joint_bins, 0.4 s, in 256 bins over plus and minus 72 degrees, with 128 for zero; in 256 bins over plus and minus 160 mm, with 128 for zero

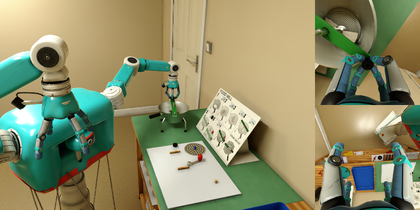R joints 137 62 -89 75 -50 115 139, 411 -236 496, 0 0 -100, 0 100 0, 126, tips 0 -73 123, 72 0 123, 0 72 123, -72 0 123. L joints 92 137 -114 69 -69 81 157, 71 803 165, 0 0 -100, -85 -52 0, 22, tips 0 17 124, 17 0 124, 0 -18 124, -18 0 124. Torso joints 364. Base. Camera 892 -527 830, -53 74 -42, 82 58 0

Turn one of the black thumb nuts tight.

128 128 128 128 128 128 128 255 128 128 128 128 128 128 128 128 128 128 128 128 134 130 128 128 123 131 48 9 128 115 121 110 128 117 128 146 118 146 128 118 127 128 128 128
